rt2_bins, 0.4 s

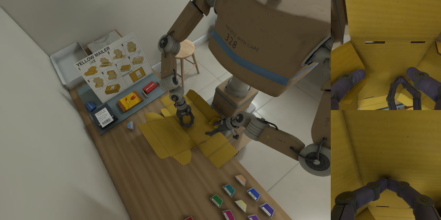R 358 -13 18, 1 46 -89, -100 1 -1, 0, tips 0 -4 144, 0 5 145. L 287 91 56, 29 -43 -85, 95 20 23, 60, tips 0 38 146, 0 -38 146. Base. Camera 615 285 950, -19 -44 -88, -81 57 -11

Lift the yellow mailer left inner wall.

0 128 128 128 128 128 128 254 128 128 128 128 128 128 123 196 143 127 108 126 134 128 128 128 128 129 128 128 128 128
